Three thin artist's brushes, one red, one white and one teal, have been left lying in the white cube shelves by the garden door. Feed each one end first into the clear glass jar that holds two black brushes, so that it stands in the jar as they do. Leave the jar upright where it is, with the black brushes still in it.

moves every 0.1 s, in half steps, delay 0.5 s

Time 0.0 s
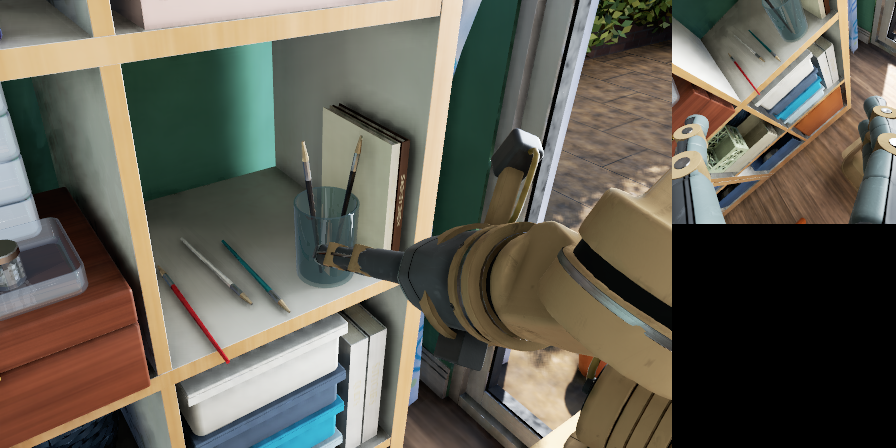C532 R514564333479559578594535498106t500437622i510562623m490562623e563533326

R497500500
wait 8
R496500502
R491500505501494493500t500505500i500495500m500495500
R484500511502488484500
R478500516503482477500
R471500518504478472500t500504500i500496500m500496500
R470500519504476472500t500504500i500496500m500496500
R471500521504476472500i500496500m500496500
R471500521504476472500t500503500i500496500m500496500
R471502521504474472500i500496500m500496500
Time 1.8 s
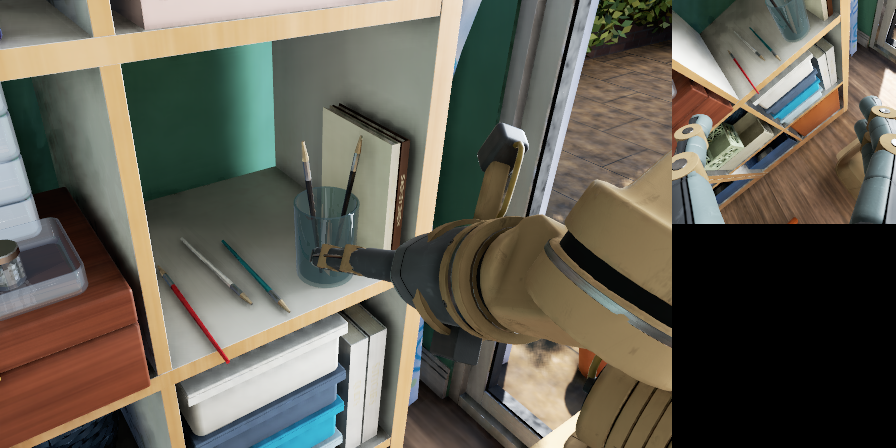C532 R512564334479560577596529503104t500440623i510558624m490558624e563533326

R470504522502474474500t500503500i500496500m500496500
R470504522502474474500t500503500i500496500m500496500
R472504524502474474500t500503500i500496500m500496500
R472504524502474474500t500503500i500496500m500496500
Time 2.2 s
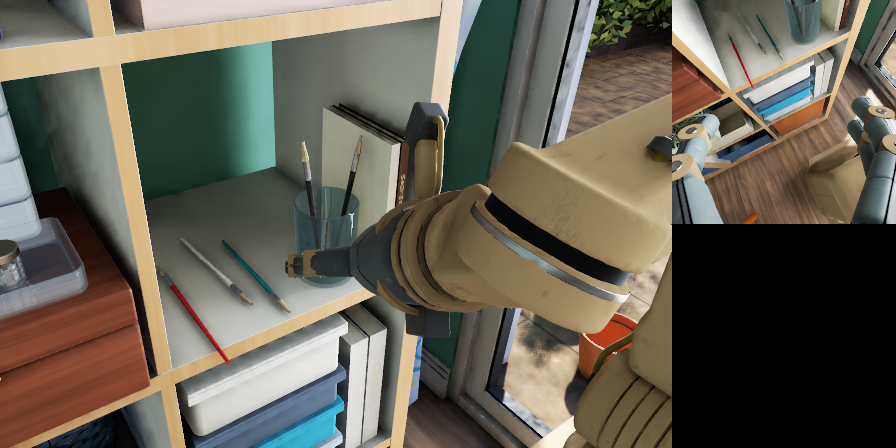C532 R507564337479562576598511518095t500445623i510554624m490554624e562533325

R472506526502474474500t500503500i500496500m500496500
R472506526504474475500t500503500i500496500m500496500
R472508526504472475500t500503500i500496499m500496499
R472508526504472475500t500503499i500496497m500496497
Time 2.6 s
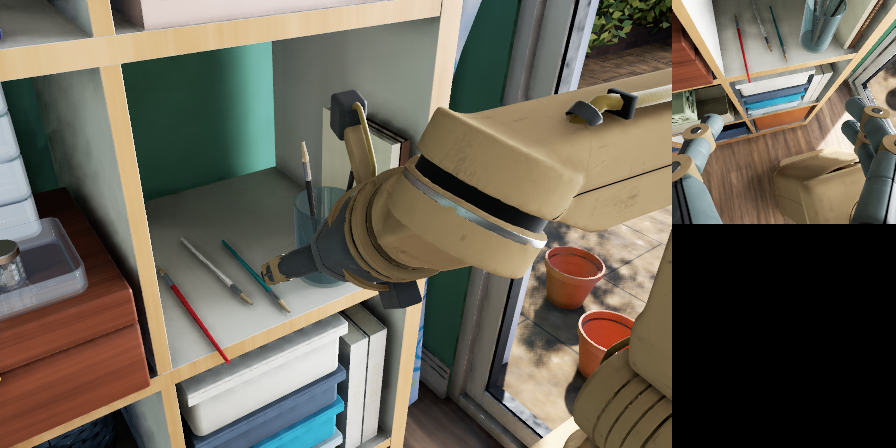C532 R500565343478565573592487538087t500448623i510549624m490549624e560533324

R474508528504472475500t500504499i500495495m500495495
R474510528503472477500t500504498i500496494m500496494
R474512530503472477500t500504497i500496494m500496494
R474512530503472477500t500504496i500496494m500496494
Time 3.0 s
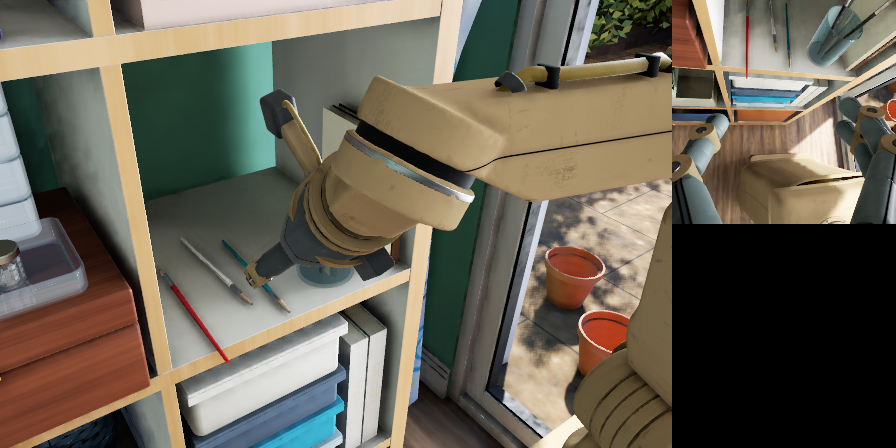C532 R494566348478568570578469555079t500452623i510545624m490545624e557534324

R475512529504472475500t500505494i500496494m500496494
R477512530504472478500t500505494i500496494m500496494
R477514533504472478500i500496496m500496496
R477514533504470478500t500503496i500495497m500495497
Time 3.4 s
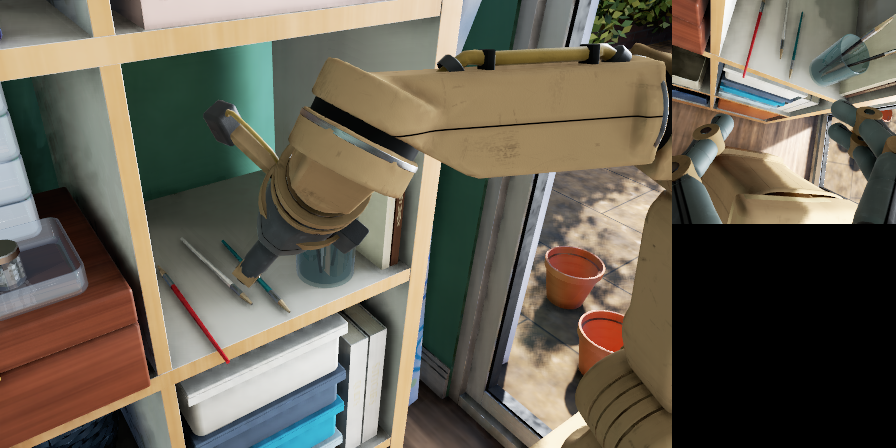C532 R489568353477570567560456567069t500456622i510539620m490539620e554534324

R477516533504470478500t500503496i500495499m500495499
R477516533503470480500t500503496
R480516532503470480500t500504496i500495500m500495500
R481518534506470479500t500504498i500495500m500495500
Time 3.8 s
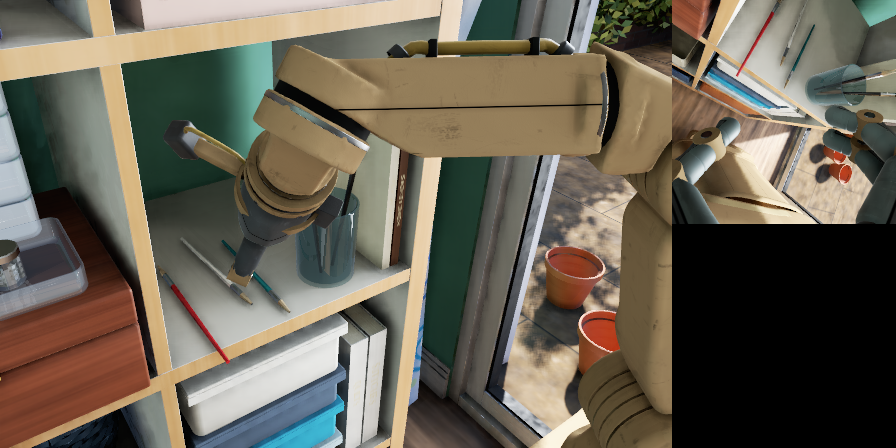C532 R484571361476573563532444577056t500463616i510532612m490532612e550535325

R481520534505470481500t500504499i500495500m500495500
R481520534505470481500t500504500i500495500m500495500
R481520534505468481500t500506500i500495500m500495500
R483520532505468481500i500495500m500495500
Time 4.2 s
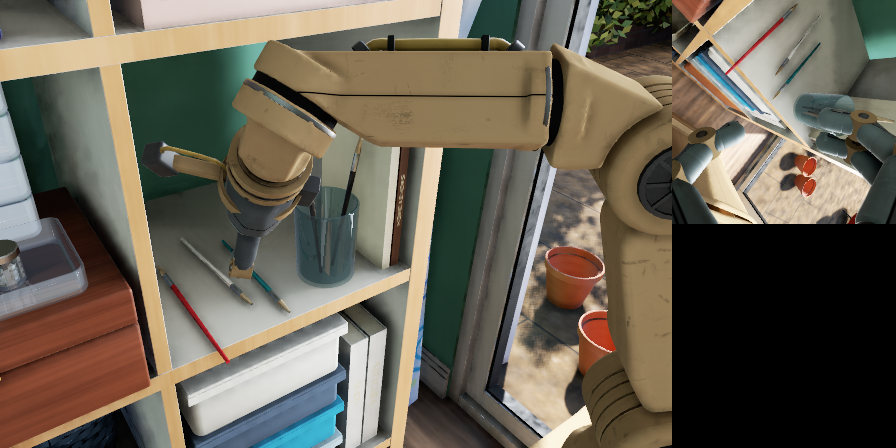C532 R479574368475576560504439579047t500467610i510527609m490527609e545536327

R485520529505472484500t500505500i500495500m500495500
R488516526504478488500t500504500i500495500m500495500
R493508515502488494500t500504500i500495500m500495500
Rt500504500i500495500m500495500
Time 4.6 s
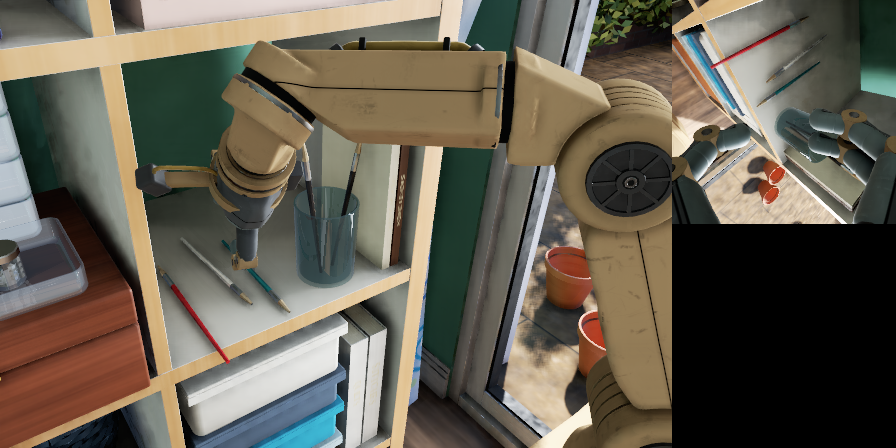C532 R475579376474578556476438575037t500471608i510522609m490522609e541537330

R498500499t500505500i500495500m500495500
Rt500505500i500495500m500495500
Rt500505500
Rt500505500
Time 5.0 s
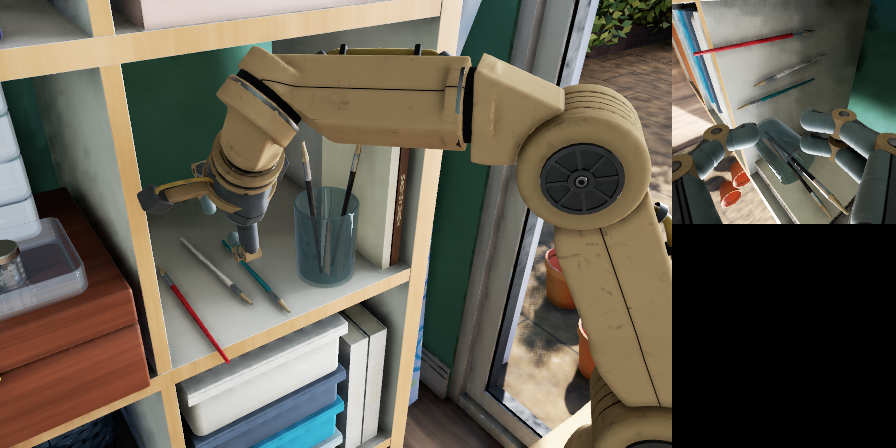C532 R472583382472580553455440566026t500476608i510517609m490517609e537539334

Rt500505500
R497500498t500505499
Rt500501499i500499500m500499500
Rt500502498i500497499m500497499
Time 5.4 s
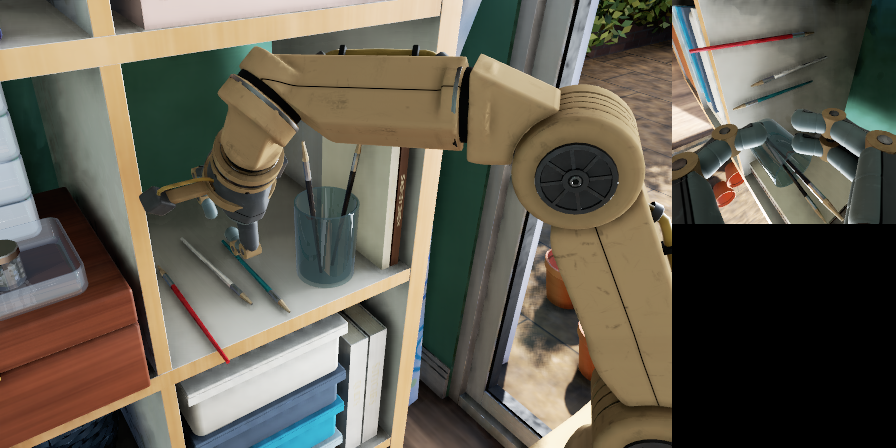C532 R472583383472580553452440564014t500482609i510511609m490511609e537540334

R497502500t500501500i500499500m500499500
Rt500503499i500498499m500498499
R498506506501496496500t500501501i500501501m500501501
R498516519503490490500
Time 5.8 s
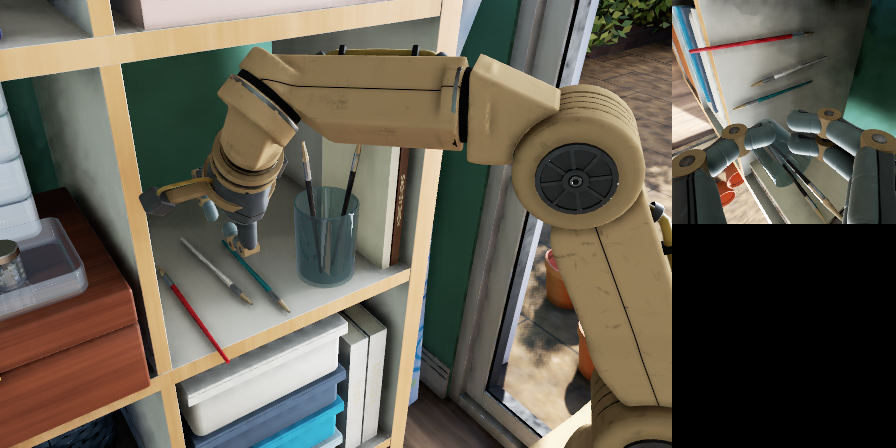C532 R472583383471580553452440564007t500487609i510509609m490509609e537540334

R497528533505482484500t500500501
R498540544504476478500i500501500m500501500
R499546547507472475500
R498546549508470476500
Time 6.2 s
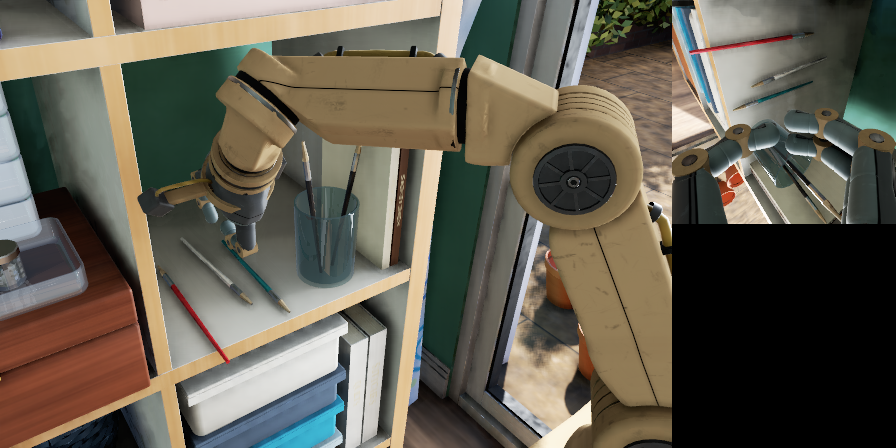C532 R471583383472580553452440564002t500490607i510507609m490507609e537540334

R492548549507470478500
R486552550507470478500
R482556549509470479500
R479558550510470480500
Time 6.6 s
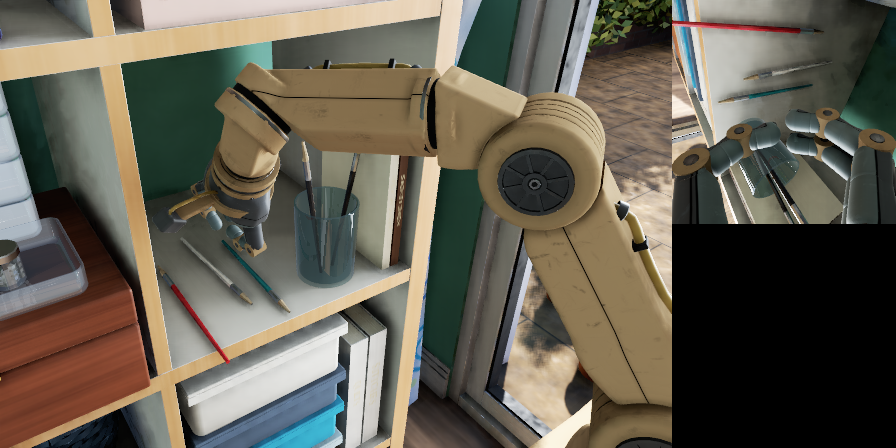C532 R471591391475582552435446554003t500490608i510508609m490508609e534542338

R479560547512468481500
R477562546512468481500
R481556541509472485500
R485544532509476489500
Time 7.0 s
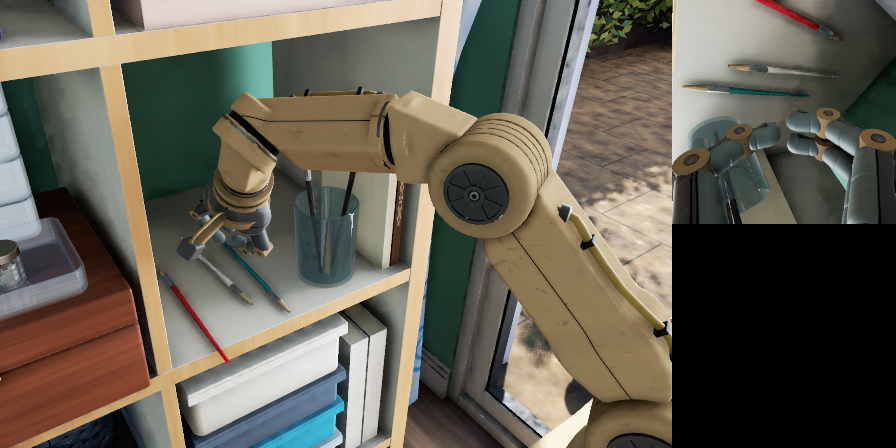C532 R469602402478583551416457534004t500491608i510508609m490508609e528549345

R491526518508484493500
R495510506
R497502500
hold
